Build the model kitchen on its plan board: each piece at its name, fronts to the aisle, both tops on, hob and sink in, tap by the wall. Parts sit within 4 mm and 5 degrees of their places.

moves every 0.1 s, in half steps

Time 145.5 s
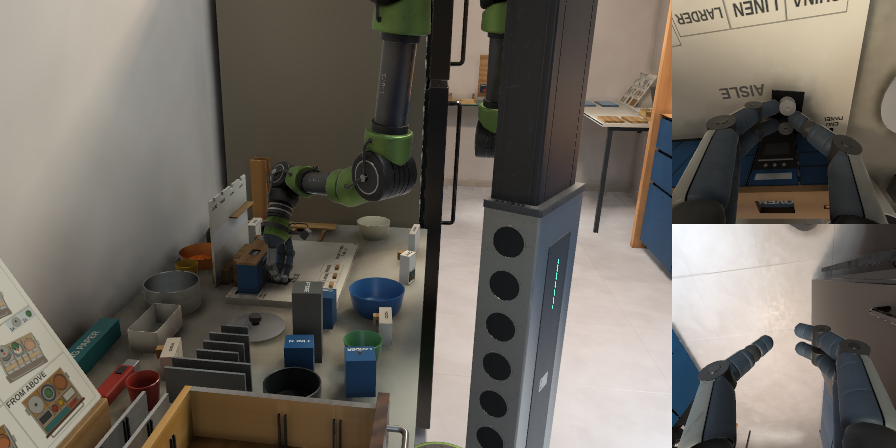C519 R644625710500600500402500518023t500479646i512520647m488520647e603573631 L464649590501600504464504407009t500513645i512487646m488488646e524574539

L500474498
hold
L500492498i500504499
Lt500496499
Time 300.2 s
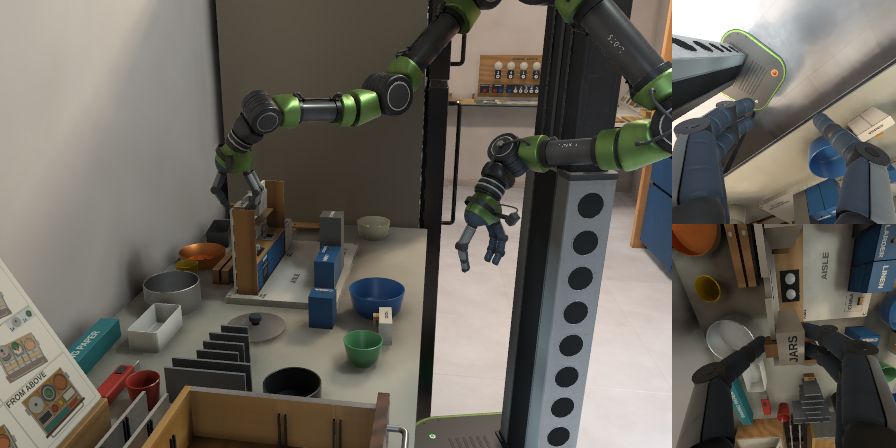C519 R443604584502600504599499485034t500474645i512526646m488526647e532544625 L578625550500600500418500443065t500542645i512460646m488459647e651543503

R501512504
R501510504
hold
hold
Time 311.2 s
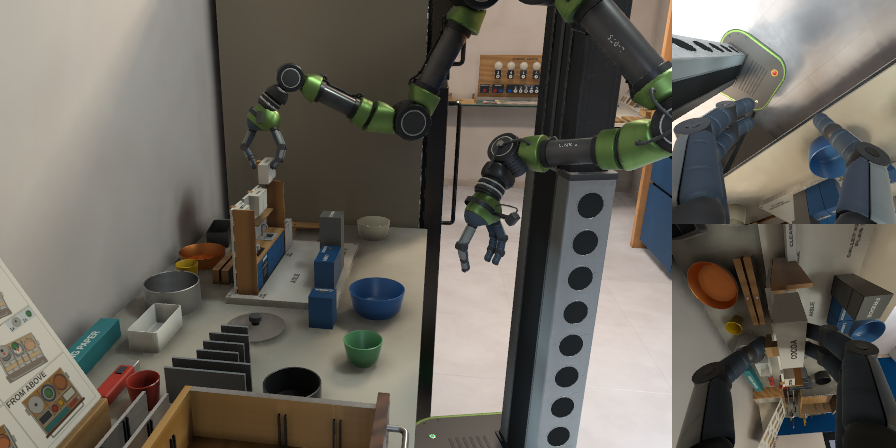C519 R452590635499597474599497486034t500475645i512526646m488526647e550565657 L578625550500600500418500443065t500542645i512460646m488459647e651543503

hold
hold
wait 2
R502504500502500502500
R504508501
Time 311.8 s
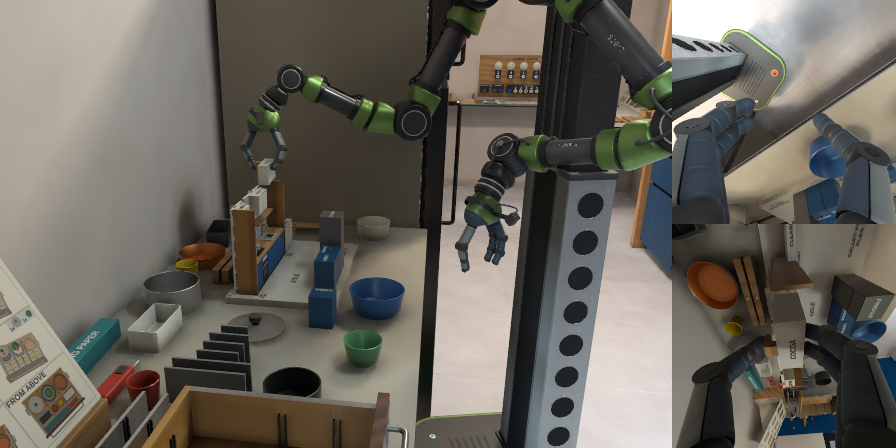C519 R452591635499597475599497485034t500474645i512526646m488526646e551565657 L578625550500600500418500443065t500542645i512460646m488459647e651543503

R504512501502502502500
R504510502
R502508500
R500504498
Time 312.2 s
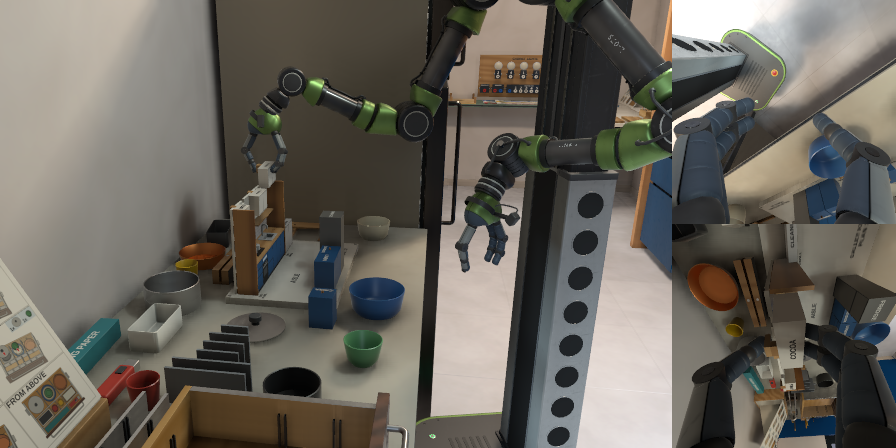C519 R452592635498597475599498485034t500474645i512526646m488526646e552566657 L578625550500600500418500443065t500542645i512460646m488459647e651543503

hold
R500500498498500500500
R502502500496500501500
R504502502492500501500
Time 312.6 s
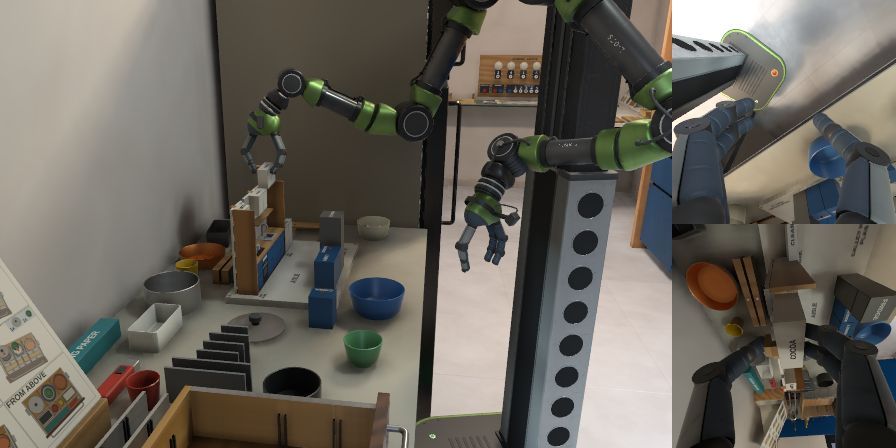C519 R452593634498597475599498485034t500474645i512526646m488526646e552566657 L578625550500600500418500443065t500542645i512460646m488459647e651543503

R503508506492500501500
R503512506492500501500
R501520506
R499524504
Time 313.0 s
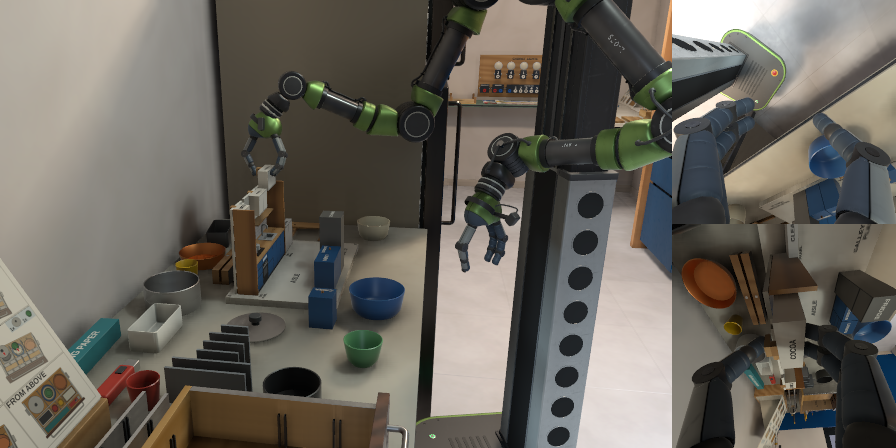C519 R452595635497596471599498485034t500474645i512526646m488526646e553566658 L578625550500600500418500443065t500542645i512460646m488459647e651543503

R498526504
R498526504
R496522503
R496516503
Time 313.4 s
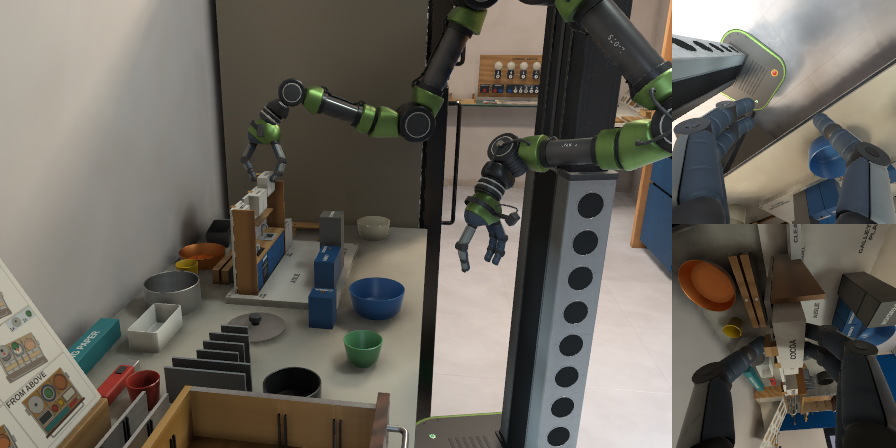C519 R451599635497595470599498485034t500474645i512526646m488526646e553567658 L578625550500600500418500443065t500542645i512460646m488459647e651543503

R496510501
R500510502
R502510502
R504510502
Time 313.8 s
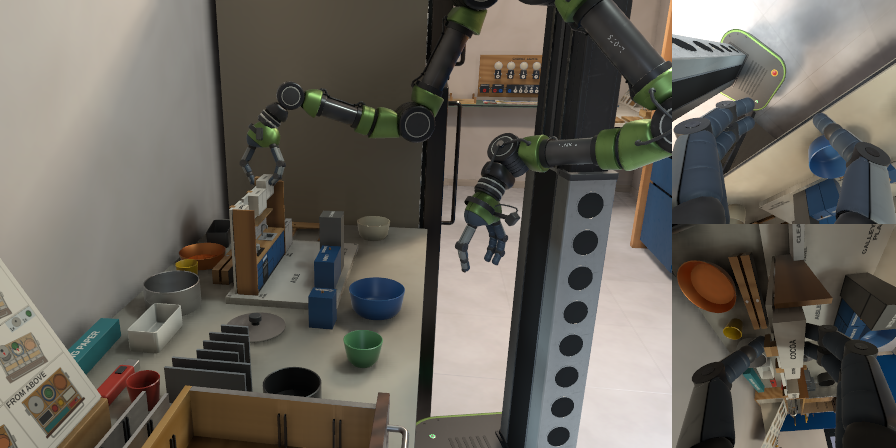C519 R450601635497595470599498485034t500474645i512526646m488526646e553567658 L578625550500600500418500443065t500542645i512460646m488459647e651543503

R504510501
R504508501
R504508501
R502508500
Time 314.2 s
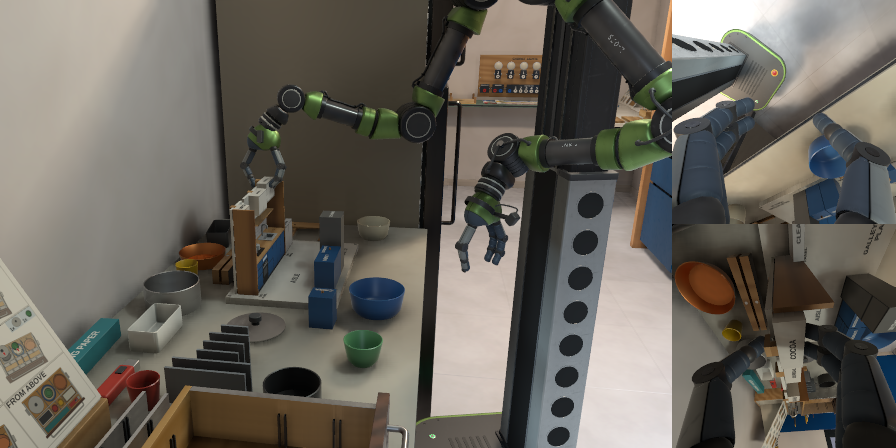C519 R451603635497595470599498485034t500474645i512526646m488526646e554567658 L578625550500600500418500443065t500542645i512460646m488459647e651543503

R502508500
R502510502
R502512502
R502512502
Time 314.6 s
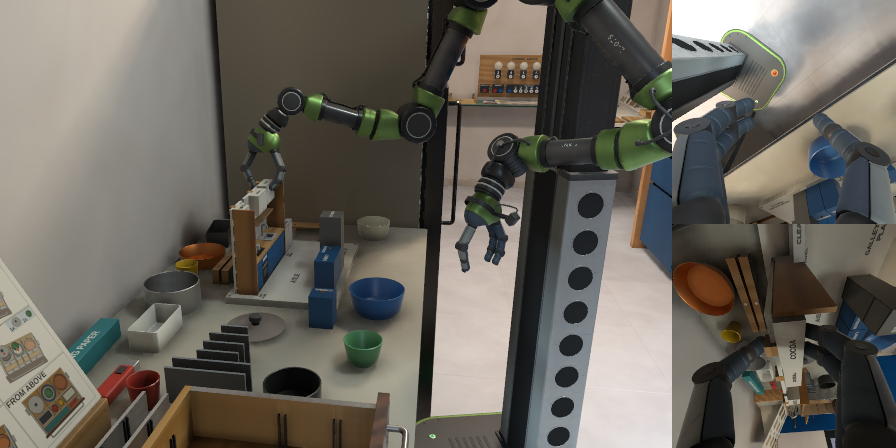C519 R451605635497595470599498485034t500474645i512526646m488526646e554567658 L578625550500600500418500443065t500542645i512460646m488459647e651543503

R502510502
hold
hold
hold
hold
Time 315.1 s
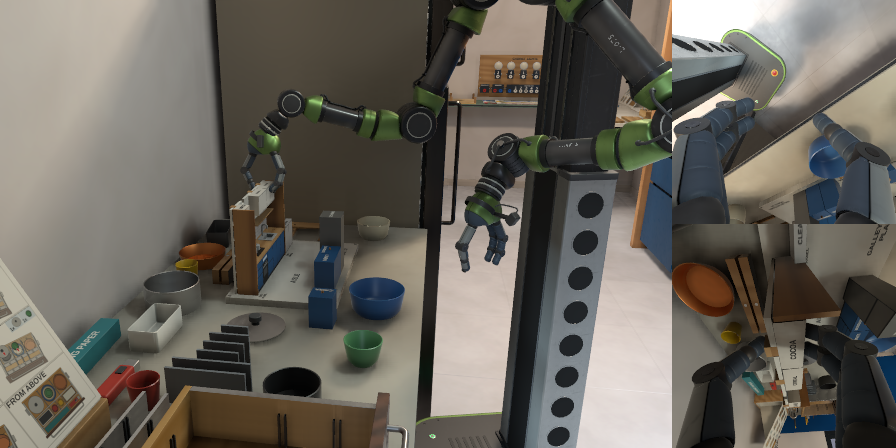C519 R451606635497595470599498485034t500474645i512526646m488526646e554567658 L578625550500600500418500443065t500542645i512460646m488459647e651543504

Rt500508498i500493498m500493498
Rt500499500i500499500m500499500
Rt500498500i500501500m500501500
Rt500497500i500503500m500503500
Rt500497500i500504500m500504500
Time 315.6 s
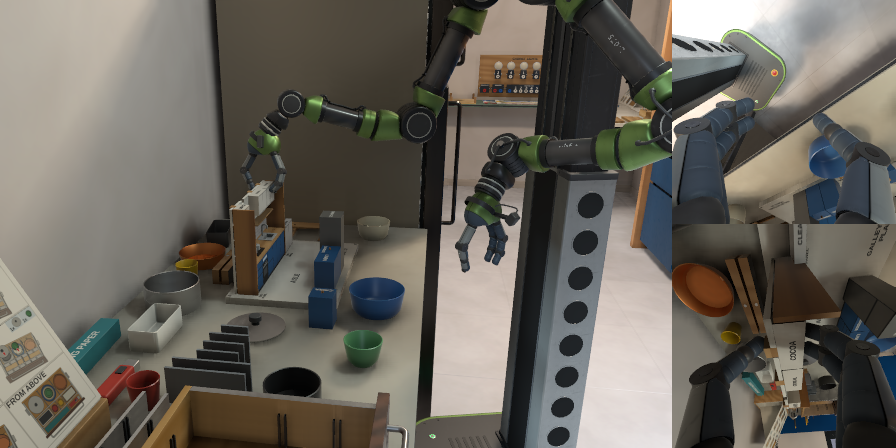C519 R451606635497595470599498485040t500471645i512528646m488528647e554567658 L578625550500600500418500443065t500542645i512460646m488459647e651543504

Rt500498500
hold
Rt500499500
R504484501t500497500i500503500m500503500
R504460501
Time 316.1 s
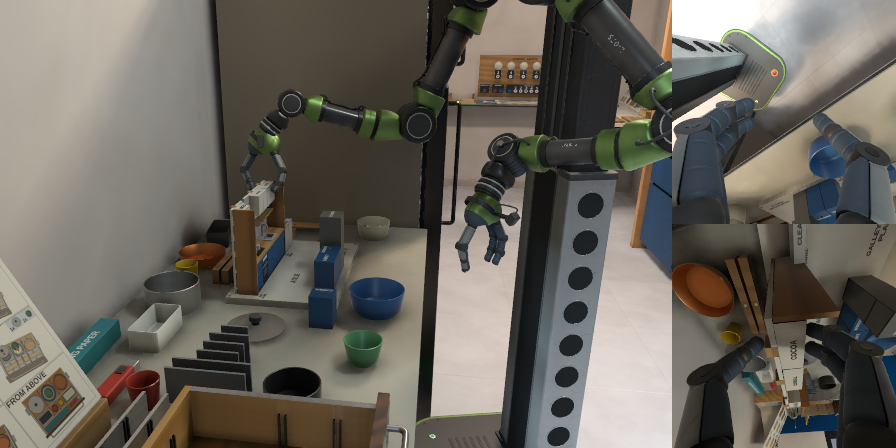C519 R451605635497595470599498485046t500468645i512531646m488531647e554567658 L578625550500600500418500443065t500542645i512460646m488459647e651543503

R502438500t500497500
R502428500
R502440500
R502460502
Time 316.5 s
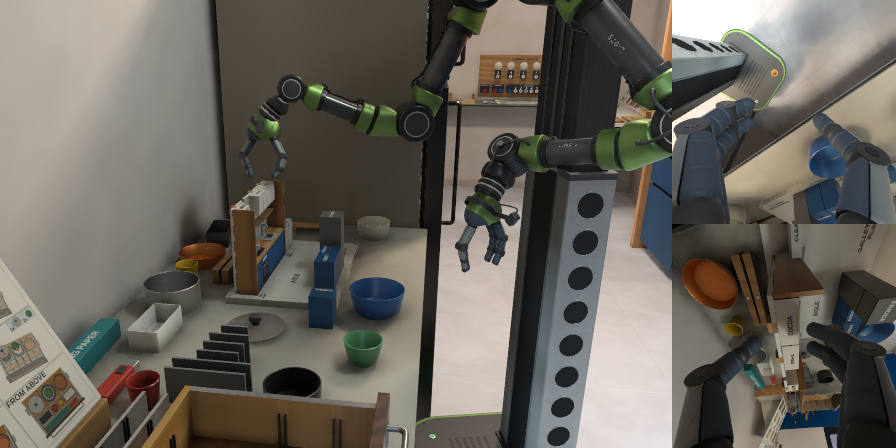C519 R451595635497595470599498485049t500466645i512533646m488533647e552566658 L578625550500600500418500443065t500542645i512460646m488459647e651543503

hold
R502492502
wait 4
R502500500
hold
hold
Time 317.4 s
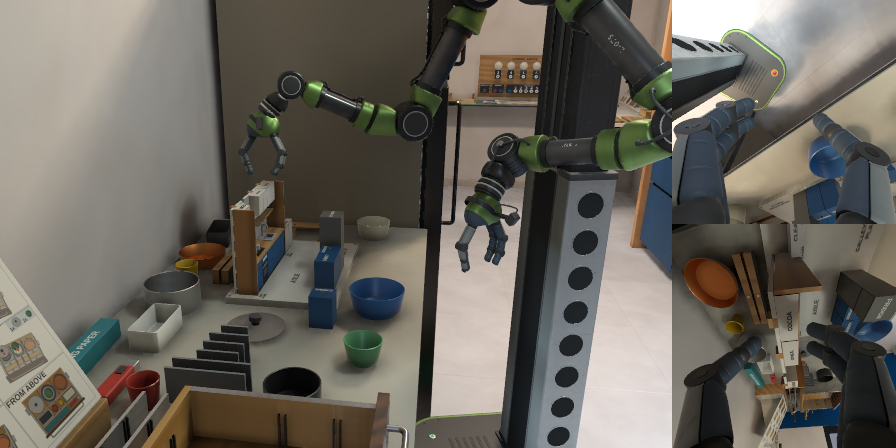C519 R451594635497595470599498485050t500466645i512533646m488533647e552566658 L578625550500600500418500443065t500542645i512460646m488459647e651543503

B501496505
B502486518
B505472536
B508461551
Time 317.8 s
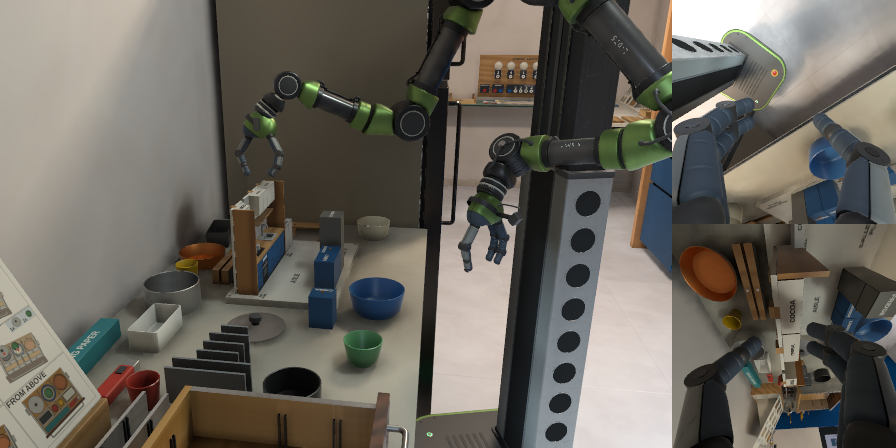C519 R448594630499596471599498490050t500466645i512533646m488533647e548566660 L580625552500600500421500438065t500542645i512460646m488459647e655543511

B510454559
B510454559
B509459552
R501498492 B506470539
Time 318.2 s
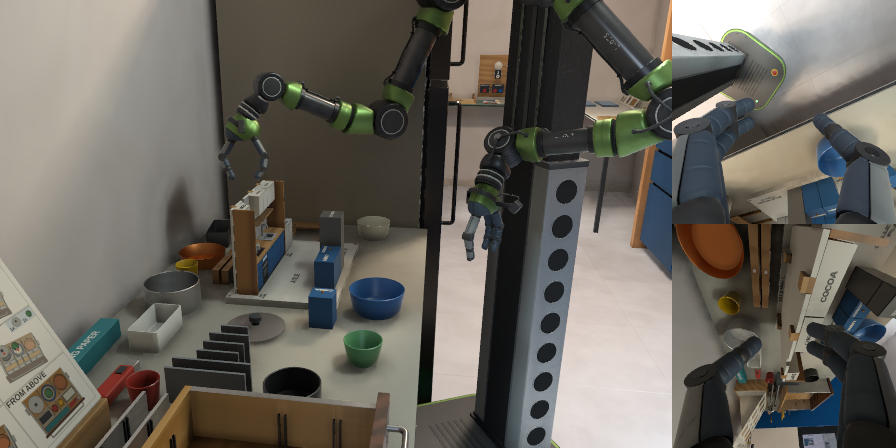C519 R440594623504595470600498507050t500466645i512533646m488533647e533566666 L582625568500600499433500426065t500542645i512460646m488459647e665543538

B503484522
hold
hold
hold
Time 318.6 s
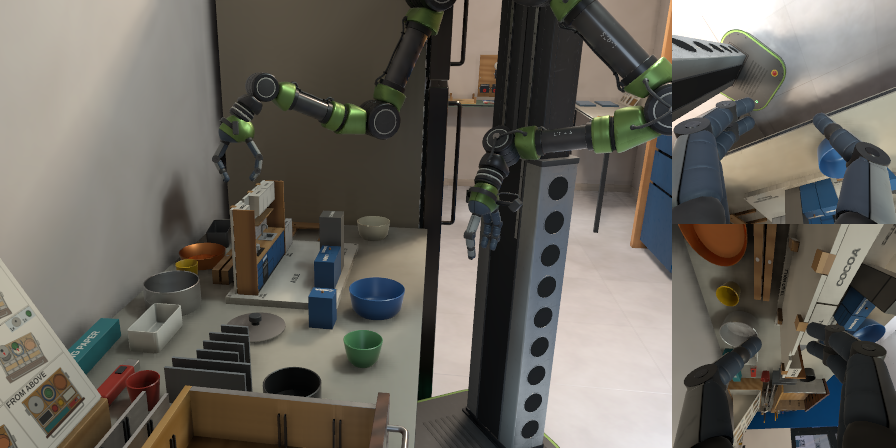C519 R438594618505595471599498511050t500466645i512533646m488533647e530566667 L583625569500600500436500423065t500542645i512460646m488459647e667542544

hold
hold
hold
hold
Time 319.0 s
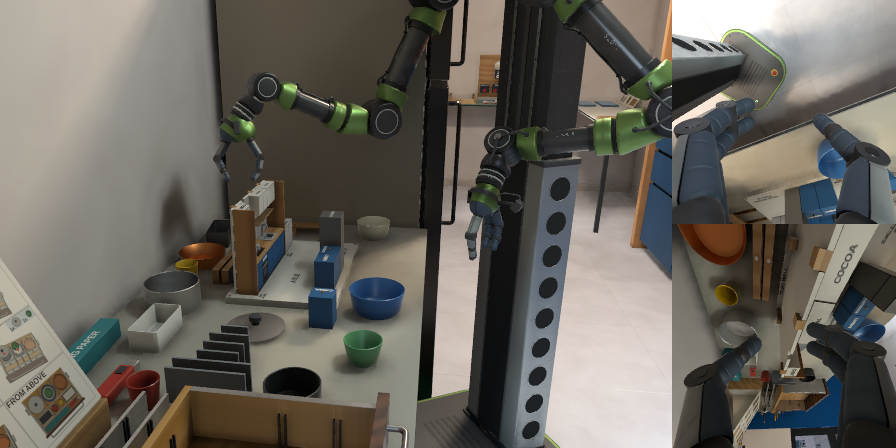C519 R438594619505595471599498511050t500466645i512533646m488533647e530566667 L583625570500600500436500423065t500542645i512460646m488459647e666543543

hold
hold
hold
hold
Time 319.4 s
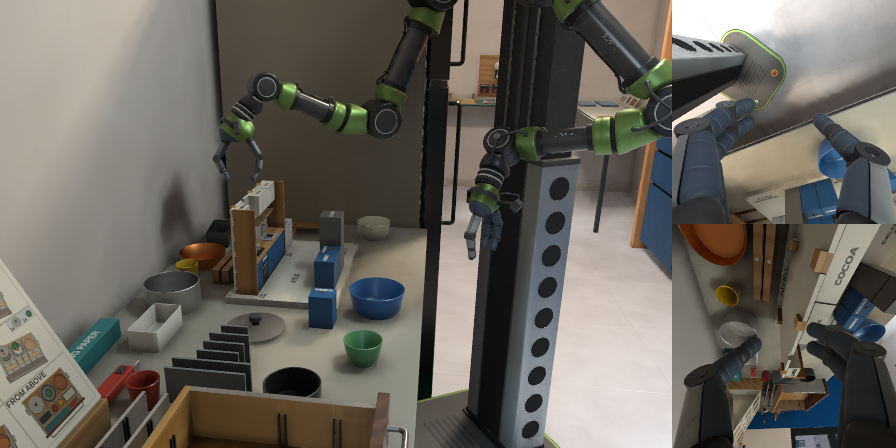C519 R438594618505595471599498511050t500466645i512533646m488533647e530566667 L583625569500600500436500423065t500542645i512460646m488459647e666543544

hold
hold
L488500500500486500500
L474502497500470500500
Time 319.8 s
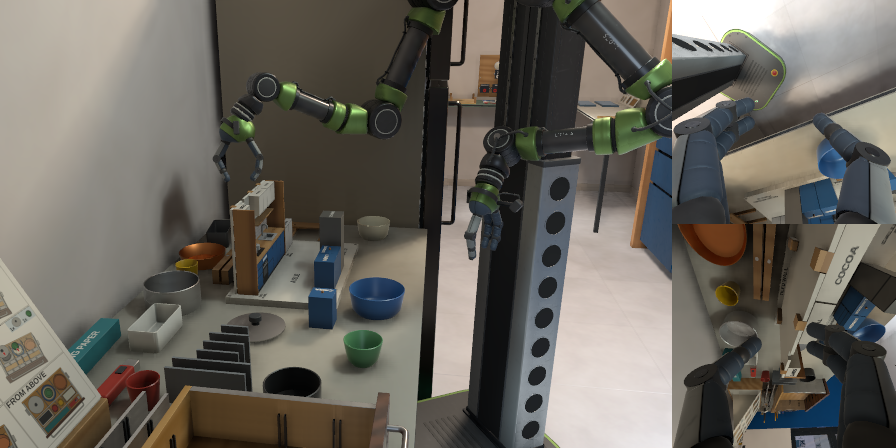C519 R438594618505595471599498511050t500466645i512533646m488533647e530566667 L583625570500600500437500422065t500542645i512460646m488459647e667543545

L457504490500448500500
L441504488500432500500
L431506487500420500500
L425506484498414500500
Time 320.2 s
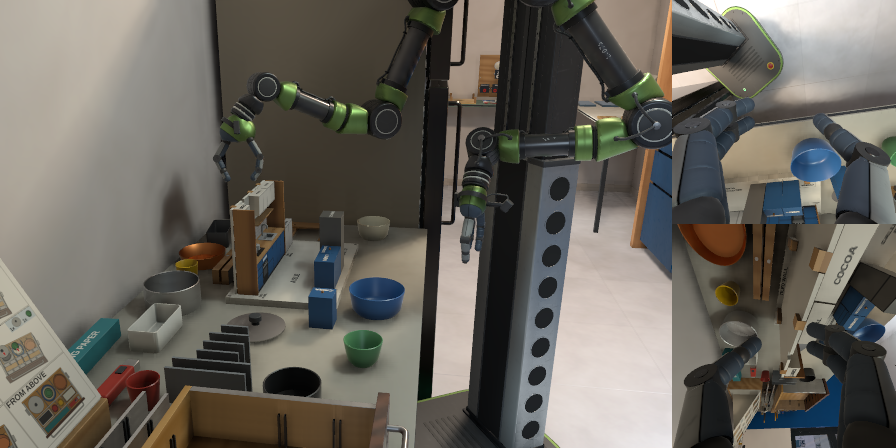C519 R439594618505595471599498511050t500466645i512533646m488533647e530566667 L575626568500600500465500406065t500542645i512460646m488459647e663553562

L423506484498410500500
L424506482498410500500
L424506482500410502500
L425506484499412508500
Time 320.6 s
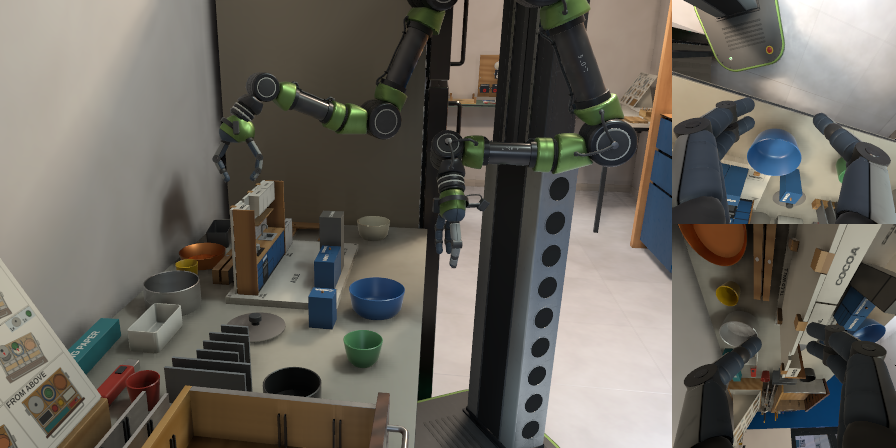C519 R438594618505595471599498511050t500466645i512533646m488533647e530566667 L563627565500600500513500401065t500542645i512460646m488459647e646565573

L429506485499416520500
L435504486498418530500
L437506486499420538500
L437506486503422541500
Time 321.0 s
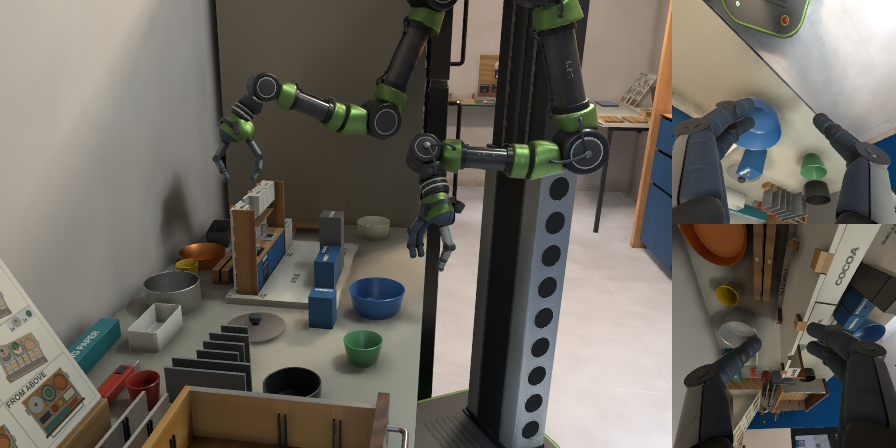C519 R438594619505595471599498511050t500466645i512533646m488533647e530566667 L551628563487599497556505417065t500542645i512460646m488459647e635569577

L437506486507422541500
L435506486511422542500
L433506485515422540500
L432506483521420537500
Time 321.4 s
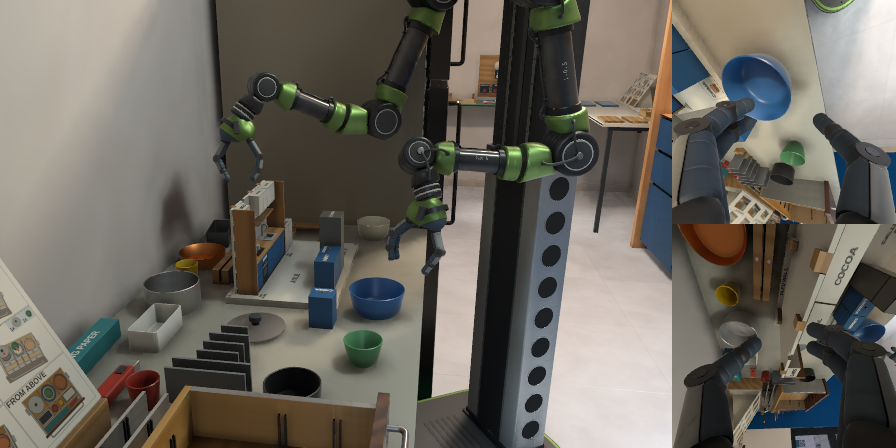C519 R438594618505595471599498511050t500466645i512533646m488533647e530566667 L540629560467594492582524448065t500542645i512460646m488459647e630571579

L430508483526420532500
L428506483531420528500
L428506483533420522500
L426506482536420517500
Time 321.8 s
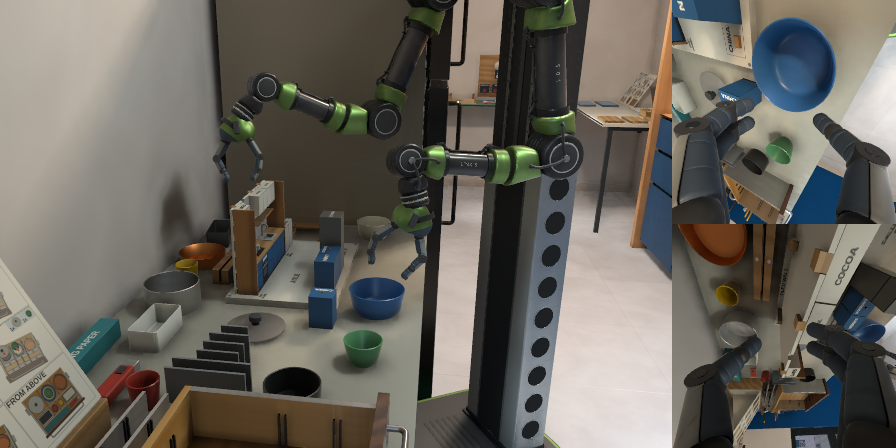C519 R438594619505595471599498511050t500466645i512533646m488533647e530566667 L528631557457589489590543492065t500542645i512460646m488459647e622573581

L424506482539420511500
L424506482540422505500
L426504482540422499500
L426504482541420495500
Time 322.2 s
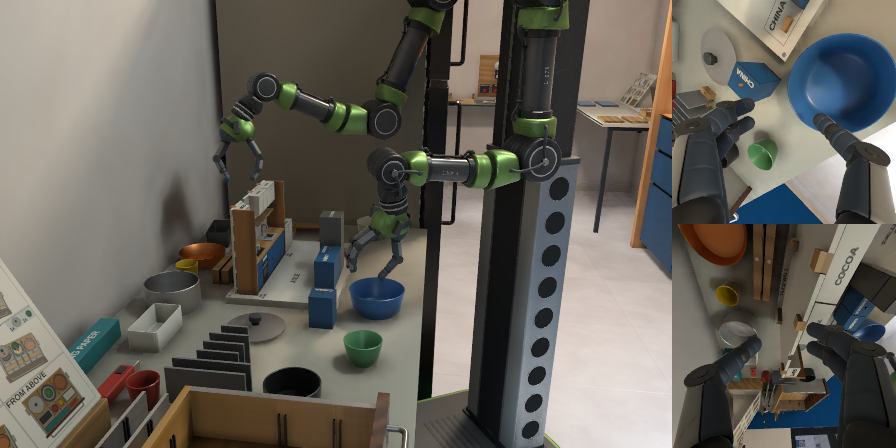C519 R438594619505595471599498511050t500466645i512533646m488533647e530566667 L516632554458590489581543539065t500542645i512460646m488459647e608574579

L425504484540420489500
L425504484538420485500
L427504485535422476500
L429504485532424470500
